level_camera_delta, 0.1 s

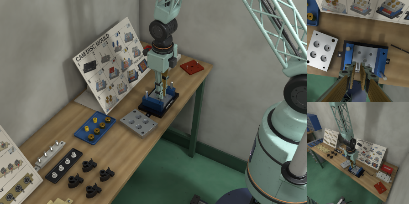R 45 1031 1177, 0 100 0, 50 0 87, 14. Camera 1122, 1 68 73, 100 -1 0

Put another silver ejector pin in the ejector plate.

R500486501
